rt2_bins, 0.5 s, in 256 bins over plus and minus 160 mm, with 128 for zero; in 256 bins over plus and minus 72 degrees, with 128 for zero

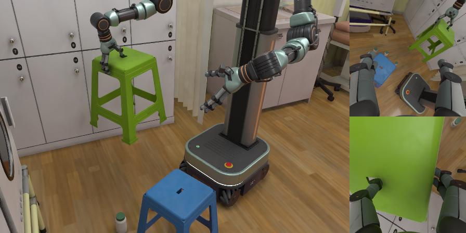R 519 -386 805, -30 -6 -95, 94 16 -30, 99, tips 0 -57 146, 12 60 147, -12 60 147. L 546 231 903, 22 -77 -59, -69 -55 47, 126, tips 0 75 145, 12 -74 147, -12 -74 147. Camera 1310 834 1391, -60 -60 -53, -72 70 3

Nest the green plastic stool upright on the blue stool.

0 155 193 140 129 128 70 85 128 128 128 128 128 128 128 128 128 148 80 116 153 157 151 0 128 128 128 128 128 128 128 128 128
